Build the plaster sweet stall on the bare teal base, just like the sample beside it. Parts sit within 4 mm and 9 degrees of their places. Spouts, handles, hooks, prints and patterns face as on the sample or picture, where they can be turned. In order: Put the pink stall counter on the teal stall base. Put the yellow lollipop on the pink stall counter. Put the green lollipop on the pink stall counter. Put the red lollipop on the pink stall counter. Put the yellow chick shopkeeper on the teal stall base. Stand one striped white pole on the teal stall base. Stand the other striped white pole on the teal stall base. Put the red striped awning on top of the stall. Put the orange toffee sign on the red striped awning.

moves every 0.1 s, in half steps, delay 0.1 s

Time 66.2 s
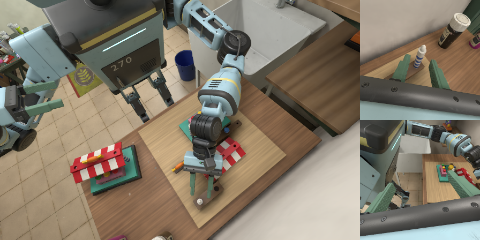C562 R401585321576539553563478426110e322629310 L495646258487559421401501516040e531610373

L496514479500500500495
L494518472500500500495
L493518469500500500495
L495516470500500500495
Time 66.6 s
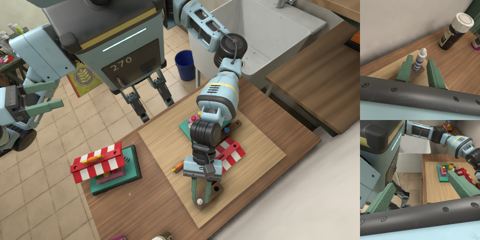C562 R401585321576539553563478426110e322629310 L495649253487560421401501516030e527611370

L496512477500500500495
L497508486500500500495
L499504493
hold
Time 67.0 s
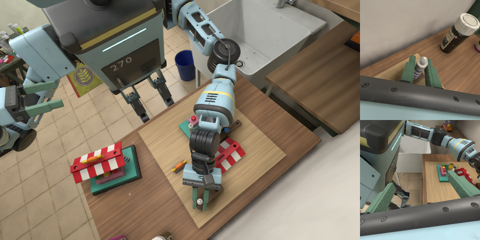C562 R401585321576539553563478426110e322629310 L494652248487560421401501517020e521612366

hold
L500500500500500500495
hold
L500500500500500500495
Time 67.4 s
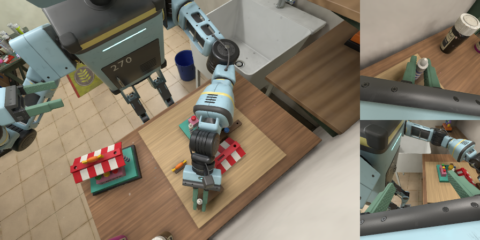C562 R401585321576539553563478426110e322629310 L494652248487560421401501517016e521612366

hold
L500500500500500500495
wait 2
L500490500
L500480500
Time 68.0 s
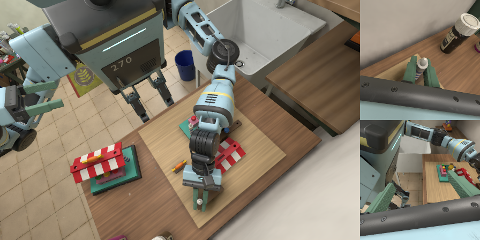C562 R401585321576539553563478426110e322629310 L494651248487560421401501517015e521612366

L500466500
L501458503
L505454515
L508458533
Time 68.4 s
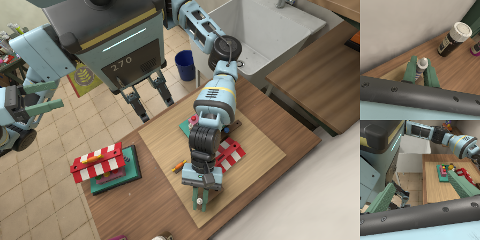C562 R401585321576539553563478426110e322629310 L494644249487560421401501517015e522609366

L517464559500502500500
L524474579
L529476594500504500500e578488573
L529476598
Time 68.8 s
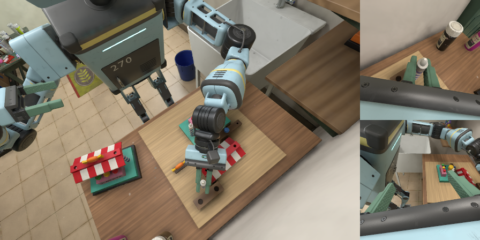C562 R401585321576539553563478426110e322629310 L499636265486559421402501518015e539606379

L528476600502504501500
L528478600502504501500
L528478600500504500500
L528476600500504500500e547484591
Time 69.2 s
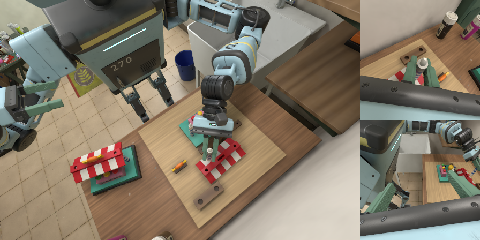C562 R401585321576539553563478426110e322629310 L505631287484559421402501520015e552604397

L528476600502504501500e541480595
L529478598502504501500e534482596
L530482601502504501500e529484603
L529486598500504500500e521486606
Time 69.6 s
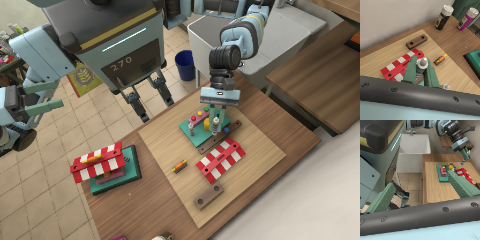C562 R401585321576539553563478426110e322629310 L511626308482560422403500522015e559600418

L528500596500504500500
L526522589
L522552572
L516568550500502500500
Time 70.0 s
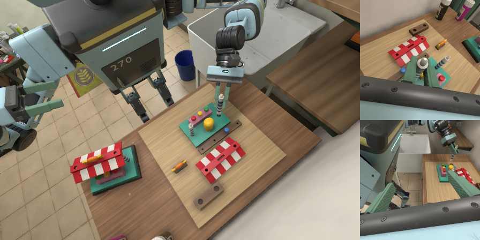C562 R401585321576539553563478426110e322629310 L517630328481560422403500524015e561600440

L509574530
L504566512500502500500
L500548504
L502528501
